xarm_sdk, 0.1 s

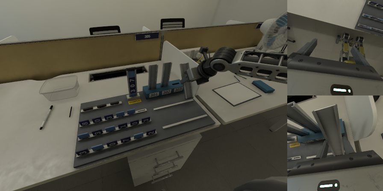R 507 -380 129, 61 0 -79, 0 -100 0, 44. L 280 320 303, 0 0 -100, 0 -100 0, 110. Base. Head -18 42. Camera 120 -26 460, 71 -23 -67, -31 -95 0
right.set_servo_cartesian([506.6, -379.6, 129.2, 179.9, -37.6, -0.1])
right.set_gripper_position(344)
left.set_servo_cartesian([279.5, 320.4, 303.2, 180.0, 0.0, 0.0])
left.set_gripper_position(850)
base.move(0.0, 0.0, 0.0)
head.move(-17.9, 42.1)

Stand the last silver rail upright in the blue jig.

right.set_servo_cartesian([523.1, -379.1, 139.8, 179.8, -47.6, -0.1])
right.set_gripper_position(266)
left.set_servo_cartesian([279.3, 320.4, 303.3, 180.0, 0.0, 0.0])
base.move(0.0, 0.1, 0.0)
